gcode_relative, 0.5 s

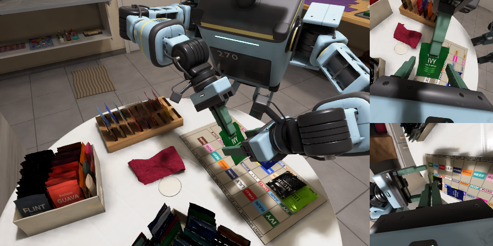R 583 147 184, 21 67 -71, -22 -67 -71, 5. L 594 182 167, -23 -68 -70, -95 31 1, 76. Base. Camera 991 267 570, -64 -39 -66, -52 85 0

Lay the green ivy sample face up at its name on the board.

T1 G91 G1 X0.0 Y0.0 Z0.0 A0.0 B0.0 C0.0 S6.3
T2 G91 G1 X-0.9 Y-3.2 Z-4.1 A0.0 B0.0 C0.0 S60.4
